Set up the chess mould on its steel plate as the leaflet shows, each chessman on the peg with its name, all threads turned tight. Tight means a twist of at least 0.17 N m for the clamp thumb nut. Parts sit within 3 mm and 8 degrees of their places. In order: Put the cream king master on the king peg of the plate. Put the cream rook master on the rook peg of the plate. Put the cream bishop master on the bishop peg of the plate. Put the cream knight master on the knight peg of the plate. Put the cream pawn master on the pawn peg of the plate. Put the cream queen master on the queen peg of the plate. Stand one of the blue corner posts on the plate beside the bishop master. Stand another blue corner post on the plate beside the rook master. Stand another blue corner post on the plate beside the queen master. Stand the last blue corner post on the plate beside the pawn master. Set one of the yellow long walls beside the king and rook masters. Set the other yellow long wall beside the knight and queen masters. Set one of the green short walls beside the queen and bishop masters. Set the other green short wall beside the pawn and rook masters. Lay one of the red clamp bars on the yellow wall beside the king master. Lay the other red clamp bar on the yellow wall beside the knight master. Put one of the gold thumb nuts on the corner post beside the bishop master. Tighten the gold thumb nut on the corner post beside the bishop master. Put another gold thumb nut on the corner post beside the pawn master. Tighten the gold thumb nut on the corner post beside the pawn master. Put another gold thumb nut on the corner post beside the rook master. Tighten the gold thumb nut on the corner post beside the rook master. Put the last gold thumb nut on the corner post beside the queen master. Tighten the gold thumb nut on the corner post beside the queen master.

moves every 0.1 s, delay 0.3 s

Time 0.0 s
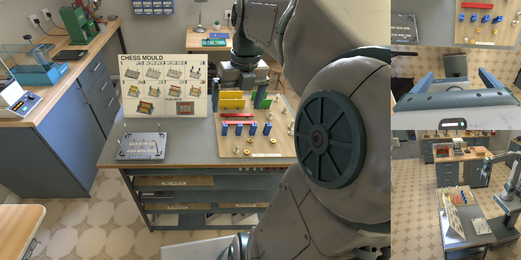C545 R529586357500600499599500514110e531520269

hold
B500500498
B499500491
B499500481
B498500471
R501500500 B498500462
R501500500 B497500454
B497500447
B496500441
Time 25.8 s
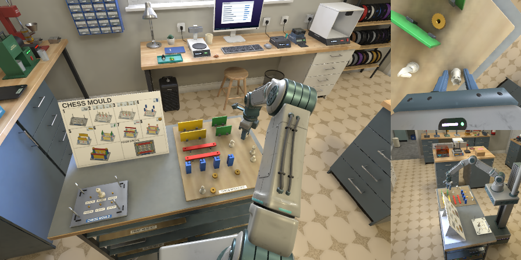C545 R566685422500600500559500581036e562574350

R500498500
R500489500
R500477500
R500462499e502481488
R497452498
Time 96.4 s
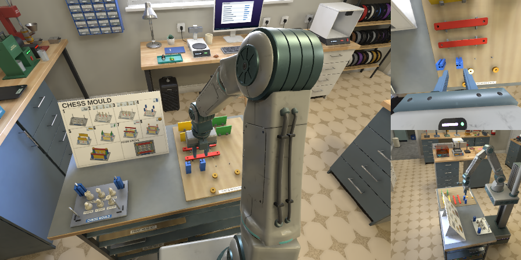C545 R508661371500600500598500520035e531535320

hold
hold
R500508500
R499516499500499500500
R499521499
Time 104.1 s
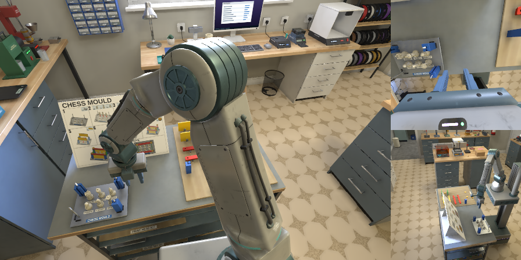C545 R452655341500600499598500521036e506534310

R545500529e523498506
R545500529e522499506
R545500529
R544503529
R536512524
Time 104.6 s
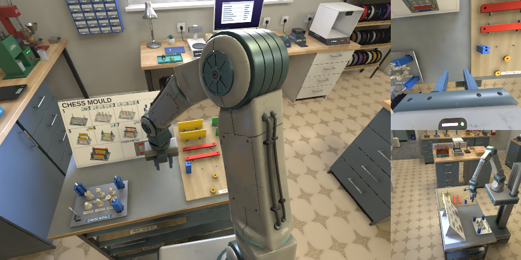C545 R477655357500600499598500521036e519532314

R526522517501501500500
R514523509
R505518503
R500510500
hold
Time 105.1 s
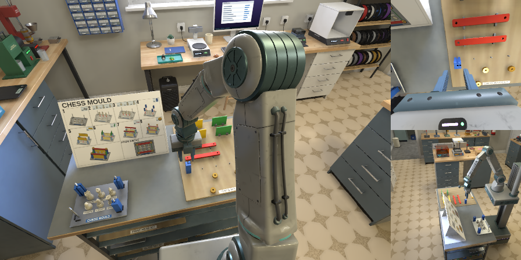C545 R493661367499600499598501520036e526535319

hold
hold
R500508500
R500517500500500499500
R500522500
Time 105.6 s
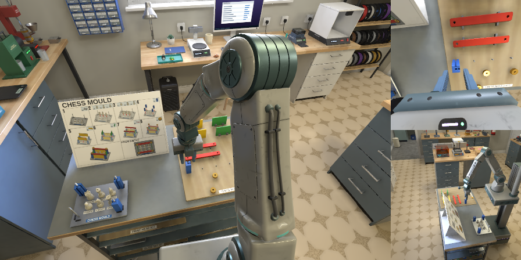C545 R493665368500600500598500520036e525537323

R499521501
R500517500
R500512500
R500506500
hold
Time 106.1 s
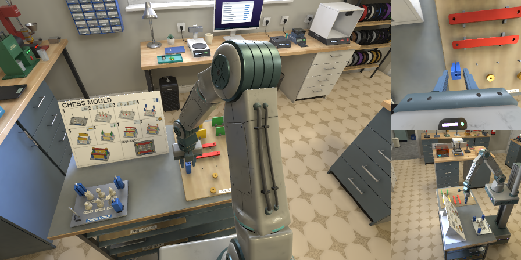C545 R493675368501600500598500520036e521542329

hold
R500500500500500500464
hold
hold
hold
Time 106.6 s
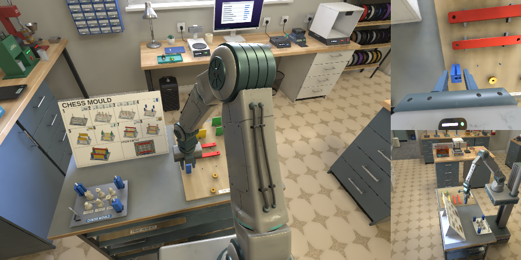C545 R493676368500600500598500520034e521543330

R500499500
R500491500
R499483499
R491476495
R481473490
R468478484
R458486479
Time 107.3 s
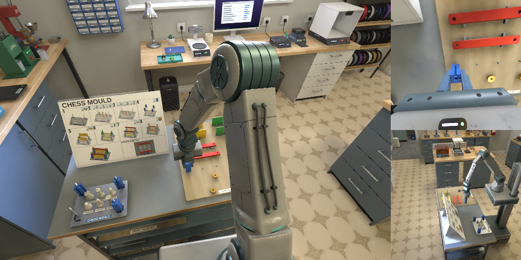C545 R493671368500600500598500520021e522540325

R453490477
R453490477
R454490477
R454490477e482501494
R453491477
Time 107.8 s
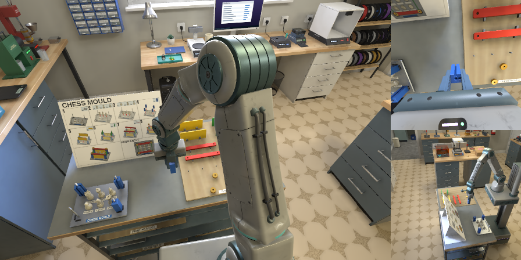C545 R476663359501600500598499520021e515536318

R453491477
R453490477
R454489477
R454490477499499501500
R454490477
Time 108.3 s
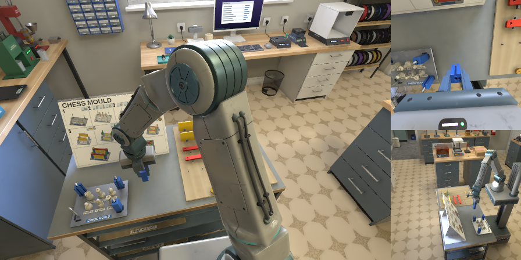C545 R450658347501600500598499520021e504537314

R454490477
R454490476
R453490477
R454490477
R454490477
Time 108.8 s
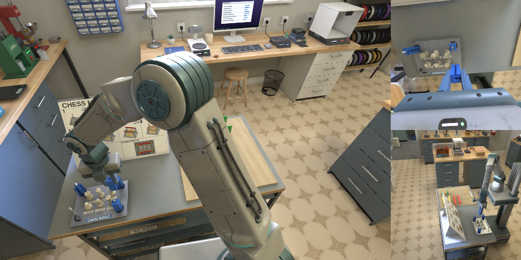C545 R426652335501600499598500521021e492540311

R455492478
R463500482
R474509487
R487514493
R496514498
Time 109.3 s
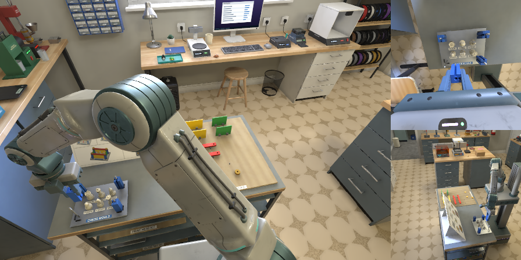C545 R401647323501600499598499521021e477548307

R500509500
hold
hold
hold
R500503501500500499500
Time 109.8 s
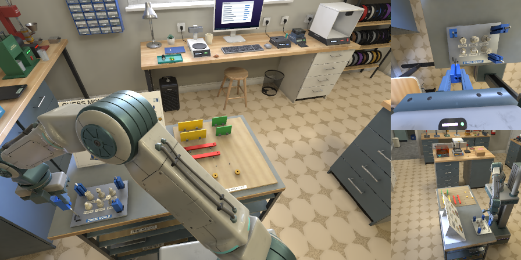C545 R393653319500600499598500521021e471553306

R500507501
R500510500
R501510500
R501516500
R500523500e494511506
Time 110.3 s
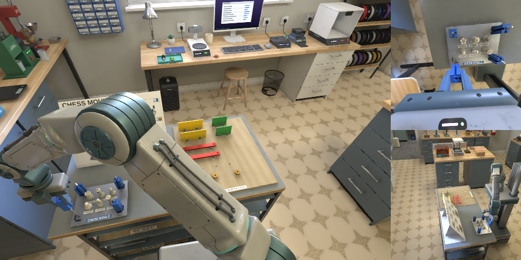C545 R394655319501600499598499521021e469555306

R500528500
R501528500
R501526500
R500523500
R500517500
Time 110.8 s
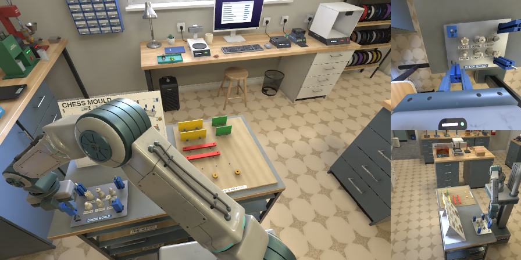C545 R394666319501600499598499521021e467559308

R500511500
hold
R501503500
hold
hold
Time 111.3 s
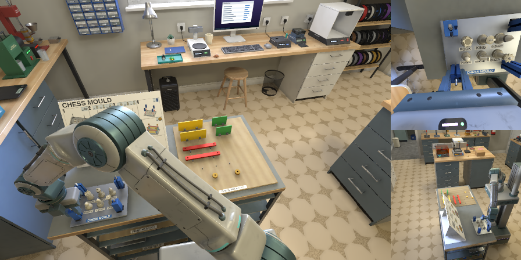C545 R393675319501600500598499521021e463564309

R501502500
R501500500500500499510
R501500500500500499507
R500500500500500500500
hold
R500497500
R500487500
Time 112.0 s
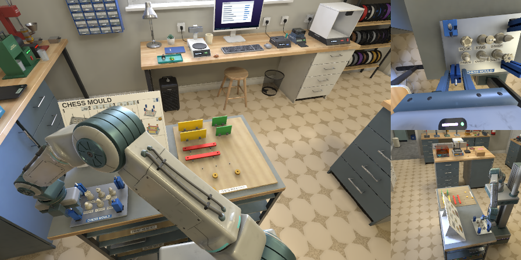C545 R394675319502600500598498521028e463564309

R501475501
R505462504500498500500
R511457510500496500489
R523466521500491500500
R535481531500486500500
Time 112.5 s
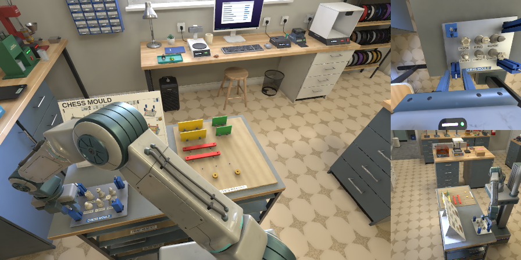C545 R394668319501600500598499521028e465561308

R541493538499483500500
R541498539499482500500e531490524
R541500539500482500500e531493523
R542500538500482499500
R542500538500483499500
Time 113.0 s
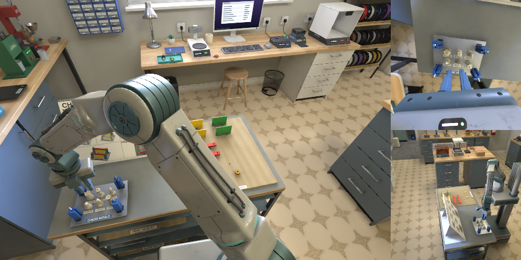C545 R412655336501600499589500546017e483549316

R541500539500483500500
R542500539500482500500
R542500538500482500500
R541500538500482500500
R541500539500483500500
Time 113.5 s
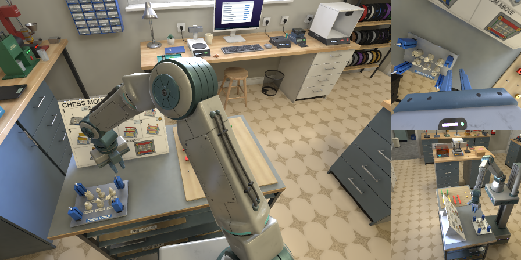C545 R432655354501600500572500570017e496547323

R542500539500483500500
R542500538500482500500
R541500538500482500500
R541500539501483499500e530509516
R542500539501482499500e530510516
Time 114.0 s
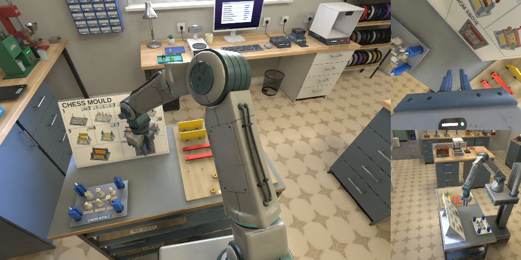C545 R454655375500600499545500589017e512547332

R542500538500482500500
R541500538500482500500
R541500538500483500500
R541500538500483500500
R541502537500483500500
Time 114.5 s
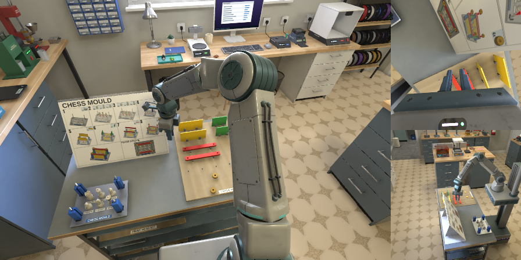C545 R478655398500600500510500600017e530553341

R535512532501485500500
R526521524501489500500
R513523513500494500500
R504519504
R500511501
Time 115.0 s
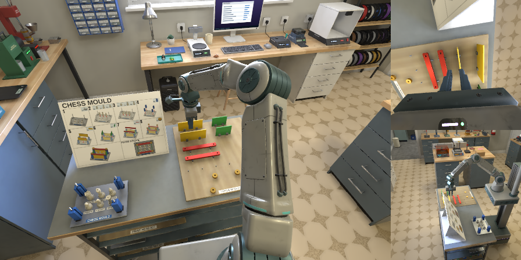C545 R497659414500600500483500599017e540561347

R500503500501500499500
R500500500
hold
R500502500
R500509501
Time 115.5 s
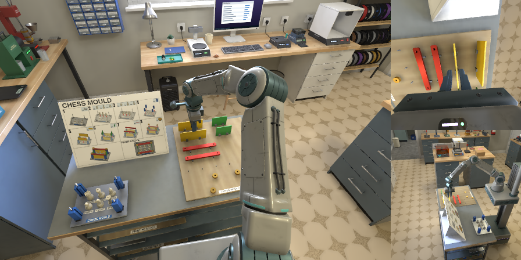C545 R499665416501600500480500598017e541567350

R499517501500499500500
R499518501
R500514500
R500508500
hold
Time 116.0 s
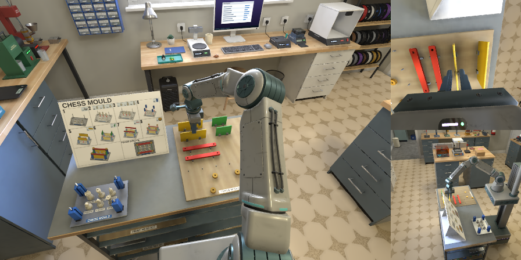C545 R499671417501600500479500598017e540570352

hold
hold
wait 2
R501500500500500500482
hold
hold
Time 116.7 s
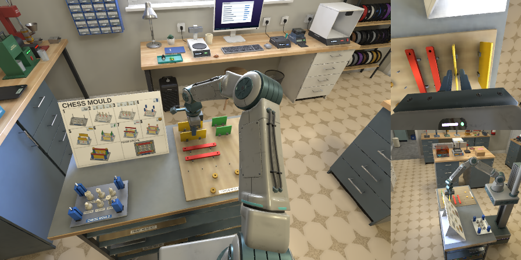C545 R499673417501600500479500598017e540571353

hold
R500495500
R500486500
R498477495
R495471486
R488472474499500500500e502475483
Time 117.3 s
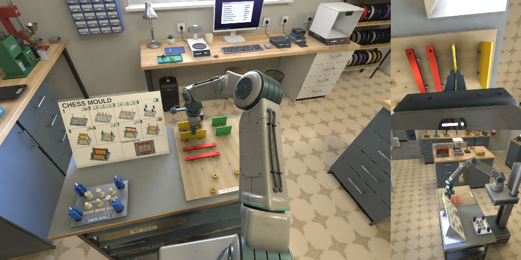C545 R499672417501600500479500598003e540570352

R480479462e499473481
R473486456
R466488457
R461489461
R458490464
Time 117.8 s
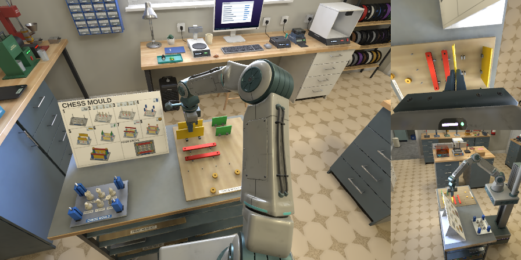C545 R494660406501600500479500598003e540559345

R456491467
R454491469
R453491470
R453492471
R452492472e475501496
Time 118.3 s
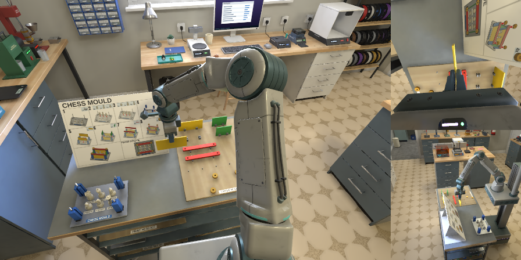C545 R473654386501600500479500598003e530549338

R452492473
R452492473
R451491472500500501500
R452491472
R452492472
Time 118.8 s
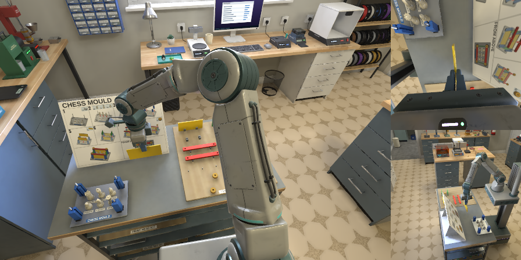C545 R448650371501600500479501598003e515549335

R453492471
R453491470
R458495473
R466504477
R477512486
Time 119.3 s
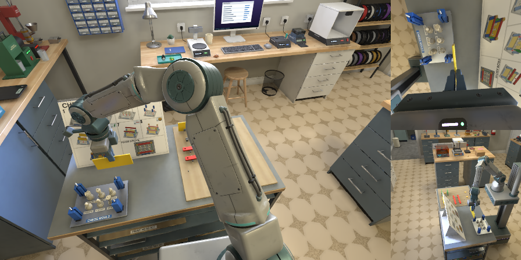C545 R422645356501600500479501598003e498552331

R490516494
R498513499e497508505
R501506500
hold
hold
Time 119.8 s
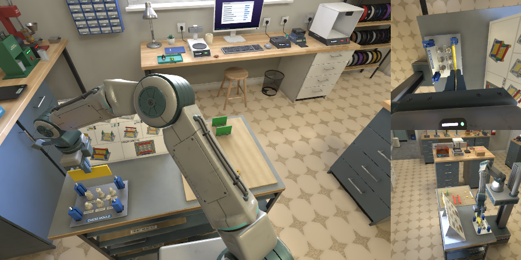C545 R406648346501600500479501598003e486557328

hold
R501507500
R501514500
R501515500501500499500
R500512500
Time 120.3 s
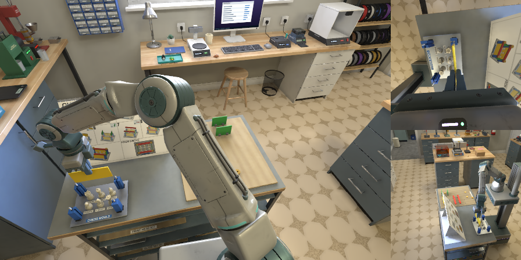C545 R406650346500600500479500598003e486558329

R500509500
R501506501
hold
R501501500
hold
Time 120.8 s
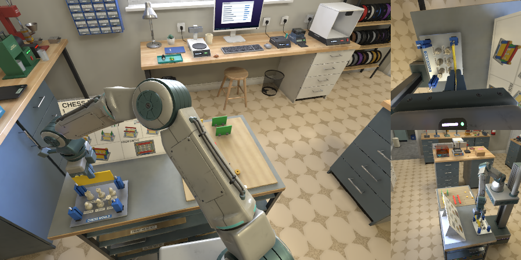C545 R406656346501600500479500598003e484561330

hold
R500507500
R500515500
R500521500
R500523500
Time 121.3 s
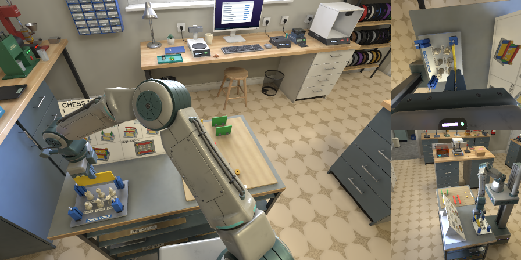C545 R407657346501600500479500598003e484561330

R500521499
R501518499
R500513500
R500509500
hold
